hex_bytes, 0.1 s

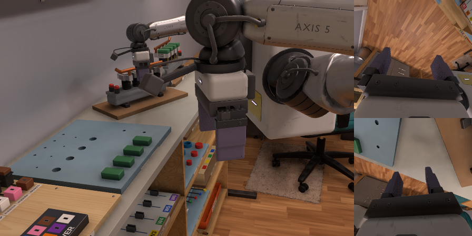R -152 400 1442, 4 99 -14, -25 15 96, 53. L 52 237 519, 0 100 0, -16 0 99, 94. Base. Camera 1476, -2 37 93, 100 5 0

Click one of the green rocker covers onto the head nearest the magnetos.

82C6FD8867CF81C8856E5800800800800800800000800800800
